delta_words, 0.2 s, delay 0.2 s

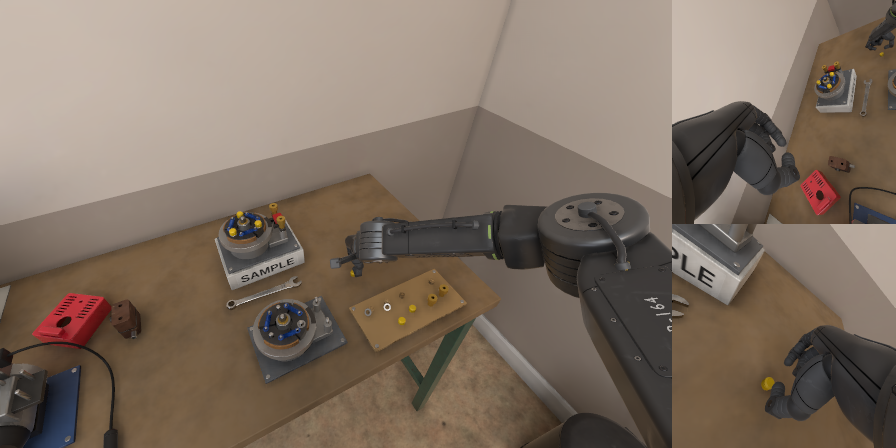R 42 577 473, 0 100 0, -22 0 98, 14, tips 14 21 90, 14 58 91, 6 36 62, -9 34 55, -18 33 50. L -441 243 269, 0 100 0, -28 0 -96, 4, tips 15 -27 91, 15 -51 91, 6 -36 63, -8 -34 55, -18 -33 50. Base. Camera 609, 0 68 73, 100 0 0

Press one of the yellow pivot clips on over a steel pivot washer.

R right 1 down 20 away 1 close 1t500500500i499500500m500500500r500500500l500500501 L right 0 open 1t500500500i500500500m500500500r500500500l500500500 B500500500
